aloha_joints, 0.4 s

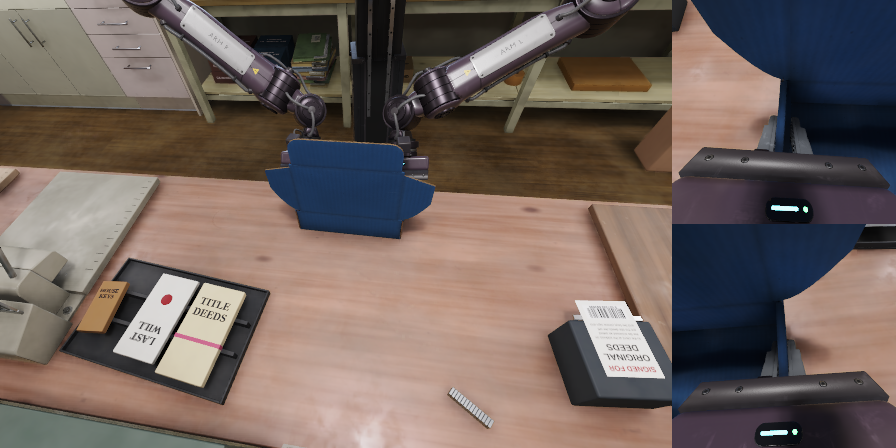R joints 58 54 -120 110 6 -62 111, 424 -221 826, 62 -13 -77, -19 -98 2, 9. L joints 54 21 -106 93 -16 -66 107, 468 -7 833, 65 -4 -76, -20 -97 -11, 18. Torso joints 832. Base. Camera 908 -124 1390, -60 -4 -80, 3 100 -7
[0.948, 0.373, -1.850, 1.623, -0.285, -1.143, 1.871, 0.17, 1.021, 0.940, -2.099, 1.928, 0.106, -1.076, 1.929, 0.08, 0.832, 0.000, 0.000, 0.000]

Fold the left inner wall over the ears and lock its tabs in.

[0.973, 0.406, -1.880, 1.644, -0.257, -1.080, 1.909, 0.06, 1.029, 0.914, -2.126, 1.920, 0.149, -1.094, 1.910, 0.06, 0.831, 0.000, 0.000, 0.000]
